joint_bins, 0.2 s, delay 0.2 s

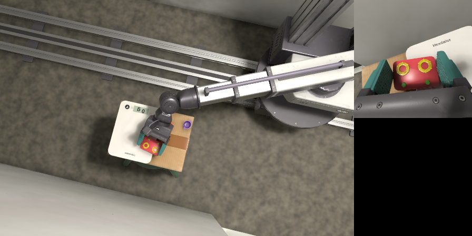R joints 66 104 104 55 -58 110, 459 -588 475, 85 -19 -48, -22 -98 0, 77. Torso joints 94. Base. Camera 524 -472 1665, -16 -4 -99, -22 97 0

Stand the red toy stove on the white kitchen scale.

130 134 134 112 134 145 195 128 128 128 128
